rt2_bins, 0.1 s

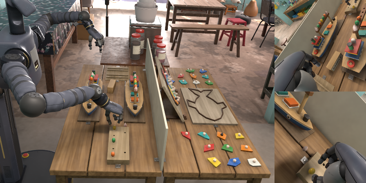R 535 -278 79, 0 0 -100, 98 19 0, 16, tips 15 25 125, 15 69 125, 7 43 74, -10 40 66, -22 39 59. L 435 313 242, 0 0 -100, -77 64 0, 47, tips 15 -4 124, 15 -89 125, 7 -43 74, -10 -40 66, -21 -39 59. Camera 467 -1463 914, 13 87 -48, 99 -11 6

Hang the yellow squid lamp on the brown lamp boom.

0 128 128 125 128 128 128 227 128 132 127 128 125 128 128 128 128 128 128 128 128 128 128 128 128 128 128 128 128 132 128 128 128 128 128 128 128 128 128 128 128 128 128 128 128
